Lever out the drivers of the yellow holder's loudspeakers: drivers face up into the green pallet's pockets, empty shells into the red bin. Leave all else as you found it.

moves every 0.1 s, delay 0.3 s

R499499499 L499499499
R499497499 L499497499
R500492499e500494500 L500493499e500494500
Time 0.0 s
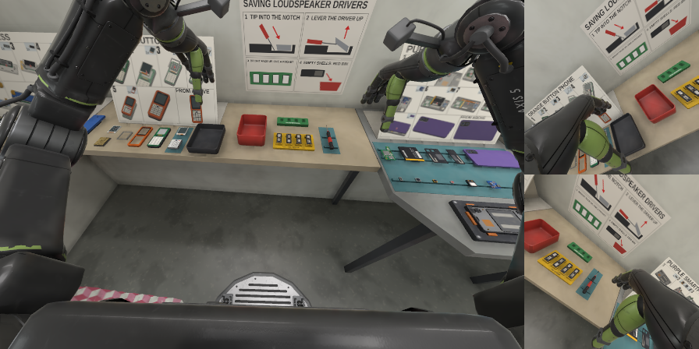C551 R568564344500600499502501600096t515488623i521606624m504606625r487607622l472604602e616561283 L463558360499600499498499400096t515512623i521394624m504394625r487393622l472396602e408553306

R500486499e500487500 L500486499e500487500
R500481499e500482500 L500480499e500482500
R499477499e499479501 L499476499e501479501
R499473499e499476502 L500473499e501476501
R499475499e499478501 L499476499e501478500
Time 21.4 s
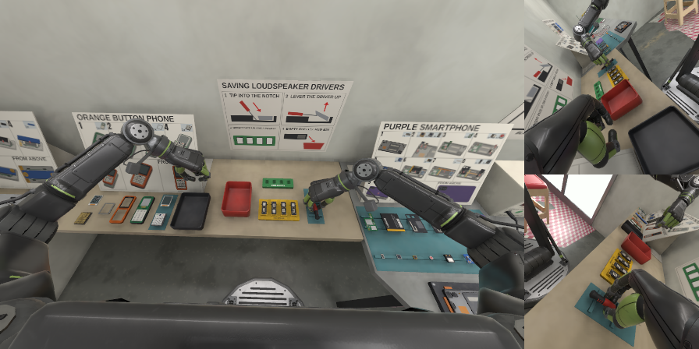C551 R549648324500600500400500498009t515535624i524559626m506559625r490541559l479540553e616592268 L445626337500600500400500502002t518465606i518441608m506457574r490460566l478461560e384585276

R480473487477505501500
R476472486473506501500
R475476487471506502500
R477483488471506503500
R479490490472506504500
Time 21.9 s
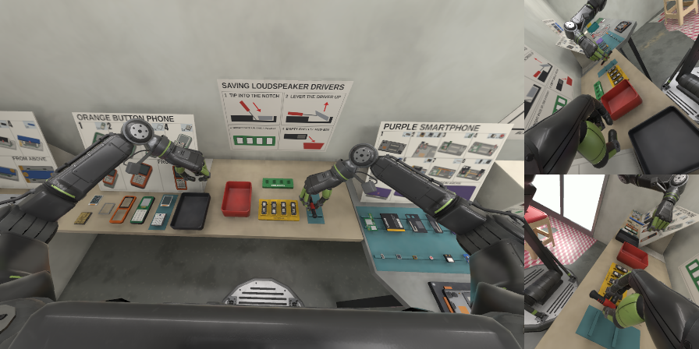C551 R541636318498596472400499504009t515535624i524559626m506559625r490541558l478541553e613590274 L445626337500600500400500502002t518465606i518441608m506457574r490460566l478461560e384585276

R481495493474506504500
R484499494477505504500
R488501495483504503500e488506506
R494500497492502501500e495501503
hold
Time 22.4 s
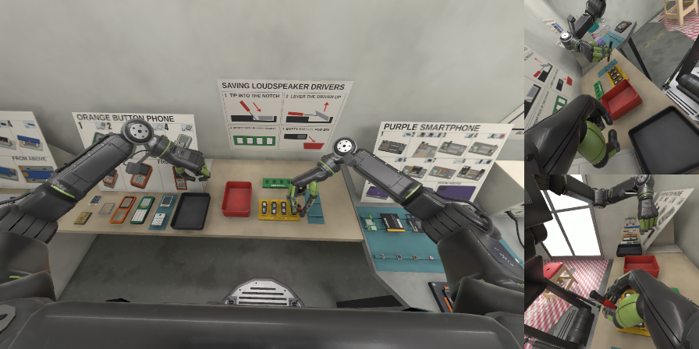C551 R529629312487569428401499516009t515535624i524559626m506559625r490541558l478541553e603594283 L445626337500600500400500502002t518465606i518441608m506457574r490460566l478461560e384585276

hold
R501502501
R501504502
R500504500503500500500
R500504498505500499500
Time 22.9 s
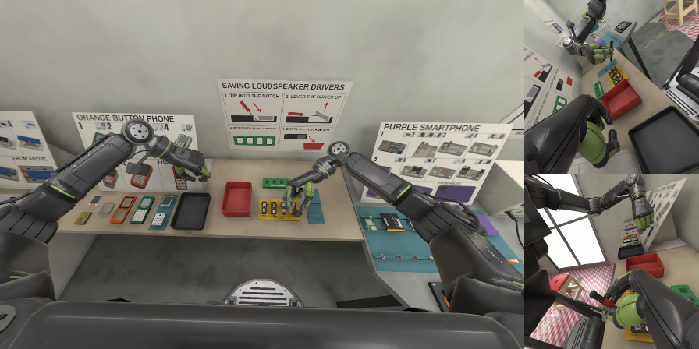C551 R527629311484560421402499519009t515535624i524559626m506559625r490541558l478541553e600596284 L445626337500600500400500502002t518465606i518441608m506457574r490460566l478461560e384585276

R501503498
hold
hold
hold
hold
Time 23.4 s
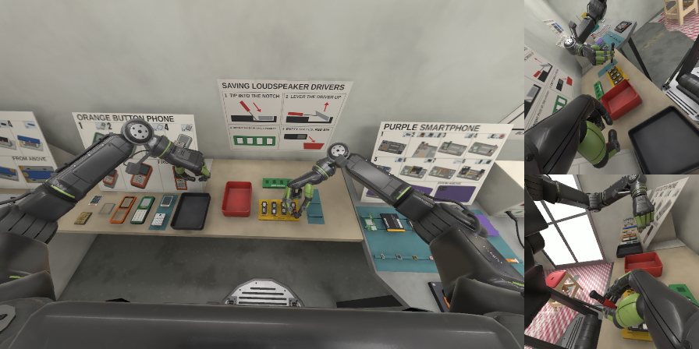C551 R527631311485563424402499519009t515535624i524559626m506559625r490541558l478541553e600597284 L445626337500600500400500502002t518465606i518441608m506457574r490460566l478461560e384585276

R500500499
R500501500
R500501500
R500501499502500500500
R500502498504500500500
R500503494509500499500
R499505490513500498500
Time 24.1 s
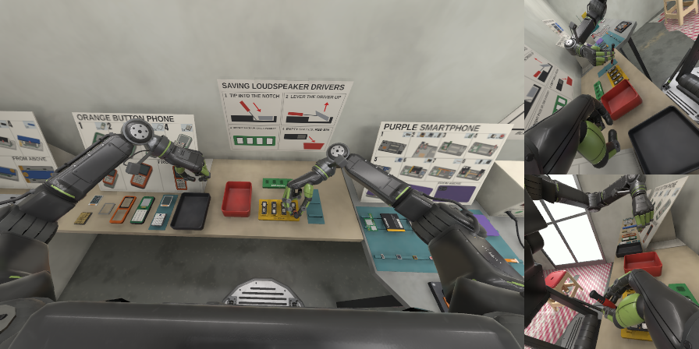C551 R527632312485564424402499519009t515535624i524559626m506559625r490541558l478541553e599597284 L445626337500600500400500502002t518465606i518441608m506457574r490460566l478461560e384585276

R499507489515500497500
R499508489516501497500
R499508490517501497500
R499507491515500497500
R499504494509500499500
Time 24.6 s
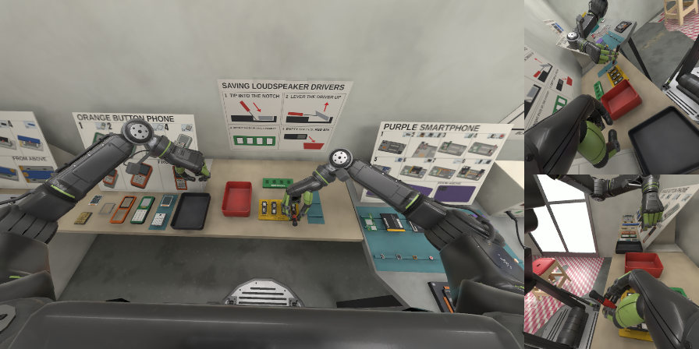C551 R526636308488579440402499518009t516535624i524559626m506559625r490541558l478541553e604596280 L445626337500600500400500502002t518465606i518441608m506457574r490460566l478461560e384585276

R500501498503500500500
hold
hold
R500497498498500501500
R501494497495500501500
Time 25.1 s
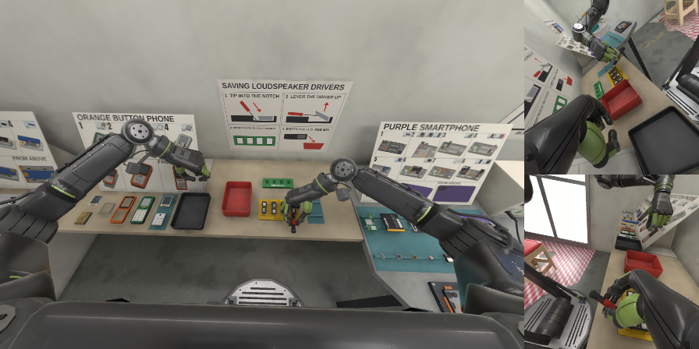C551 R526639306490589455402499519009t515535624i524559626m506559625r490541558l478541553e609596275 L445626337500600500400500502002t518465606i518441608m506457574r490460566l478461560e384585276

R501492498493500501500
R500490501491500501500
R496489504490500502500
R491489507489501502500
R487490508487501501500
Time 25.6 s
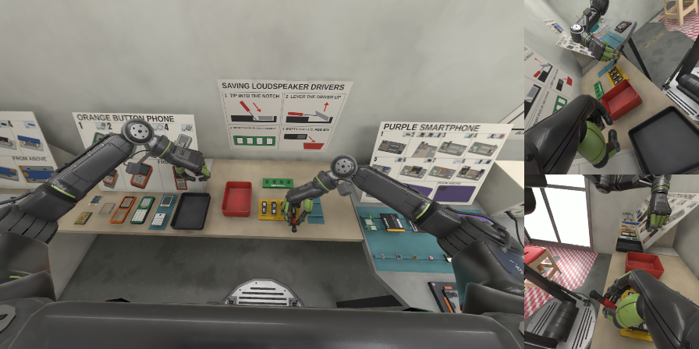C551 R526637306489584448402499519009t515535624i524559626m506559625r490541558l478541553e608596276 L445626337500600500400500502002t518465606i518441608m506457574r490460566l478461560e384585276

R487492508487500501500
R488494509487500502500
R489496508488500502500
R493499504493500502500
hold
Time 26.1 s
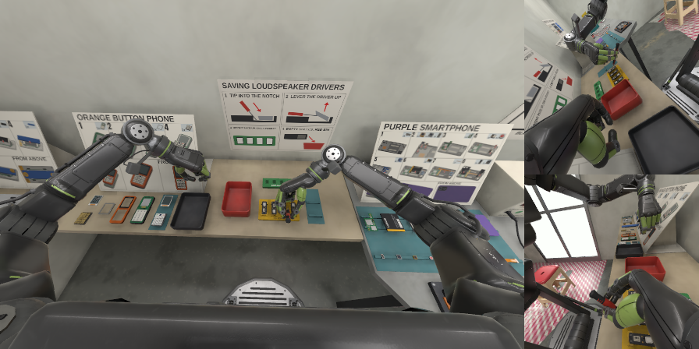C551 R520631309486570430402500520009t515535624i524559626m506559625r490541558l478541553e600597283 L445626337500600500400500502002t518465606i518441608m506457574r490460566l478461560e384585276

R501499499
hold
hold
hold
R501500500
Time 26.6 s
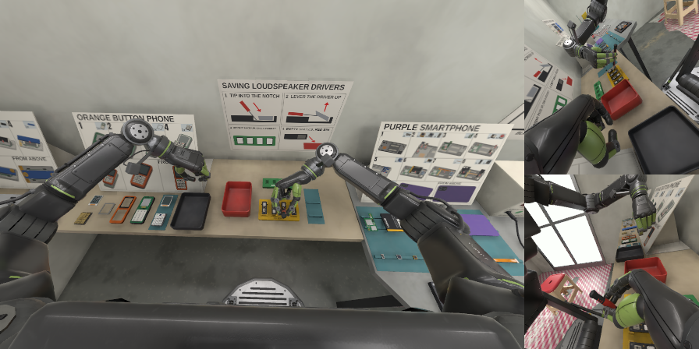C551 R517631311484563424402500520009t515535624i524559626m506559625r490541558l478541553e595599286 L445626337500600500400500502002t518465606i518441608m506457574r490460566l478461560e384585276

R501501501
R500502500e500497503
R500502500e500497502
hold
hold
hold
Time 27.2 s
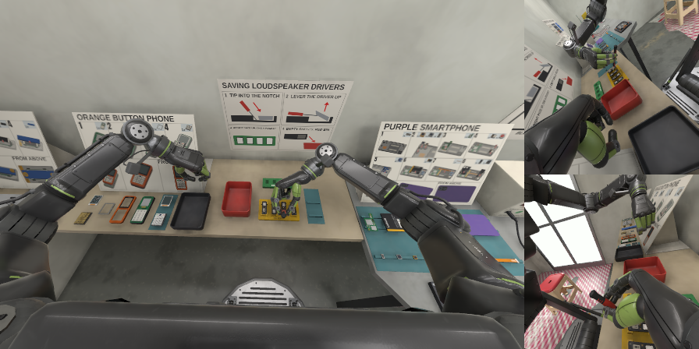C551 R517631312484563424402500520009t515535624i524559626m506559625r490541558l478541553e595598287 L445626337500600500400500502002t518465606i518441608m506457574r490460566l478461560e384585276

hold
R501500499
R501501499502500499500
R500502497504500499500
R499503494509500498500
R499505490514500497500
R499507489516500497500
R499508489516500497500
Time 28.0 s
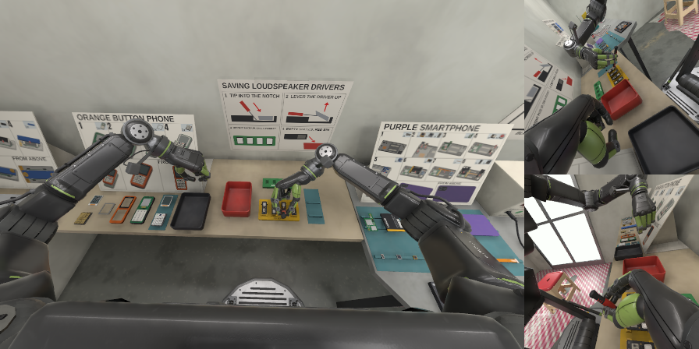C551 R517633312485565426402500520009t515535624i524559626m506559625r490541558l478541553e595598287 L445626337500600500400500502002t518465606i518441608m506457574r490460566l478461560e384585276

R499509490516501497500
R499508491515501497500
R499504494509500498500
hold
hold
